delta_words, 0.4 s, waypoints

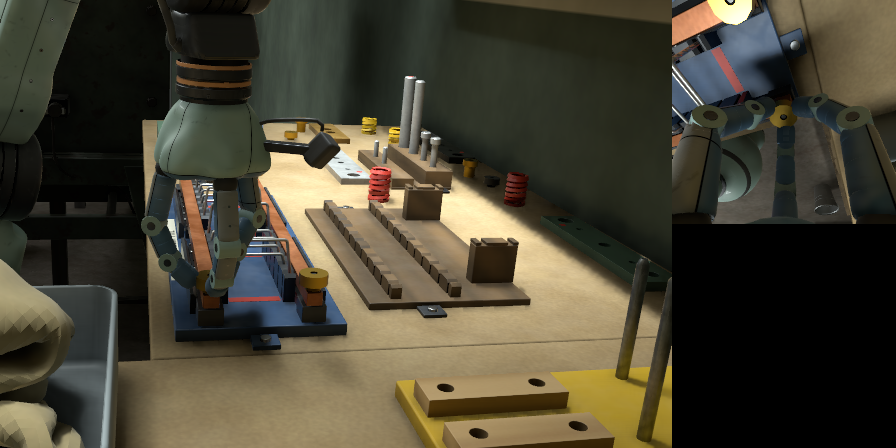R -90 248 637, 0 100 0, -60 0 -80, 18, tips 0 -17 146, 15 8 145, -14 10 145. Base. Camera 304, 2 30 96, 100 -7 0

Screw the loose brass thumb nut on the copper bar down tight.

R up 1 cw 19 open 4t500530480i463480468m532475470 B500500500
